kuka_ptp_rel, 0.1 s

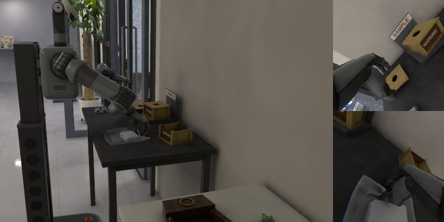R joints 56 36 -95 113 18 -78 108, 457 17 837, -5 1 -100, 100 -4 -5, 19, tips 18 32 122, 25 66 124, 6 70 124, -14 67 121. L joints -27 35 26 127 37 -56 -4, 433 521 984, 25 21 -95, -97 -1 -26, 66, tips 16 -5 123, 27 -88 125, 6 -88 124, -16 -88 121. Torso joints 712. Base. Camera 151 -1732 1460, 25 93 -26, 97 -25 2

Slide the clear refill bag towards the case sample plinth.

R: PTP_REL {A1 -0.08, A2 0.03, A3 -0.04, A4 0.23, A5 -0.12, A6 -0.19, A7 0.09}
R: GRIP(8.0)
R: SET_thumb({thumb_x 0.2, thumb_y 4.4, thumb_z -0.6})
R: SET_index({index_x 0.6, index_y -2.9, index_z 0.3})
R: SET_middle({middle_x 0.0, middle_y -3.2, middle_z -0.2})
R: SET_ring({ring_x 0.0, ring_y -1.4, ring_z 0.0})
